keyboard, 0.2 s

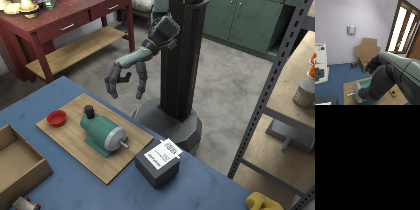R -103 527 596, -11 83 -54, -94 -26 -20, 62, tips 20 15 149, 31 96 150, 8 97 150, -14 49 80. Base. Camera 771, 0 70 72, 100 0 0

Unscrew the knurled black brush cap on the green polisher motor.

> a45 f10 w3 i9 e9 l7 x1
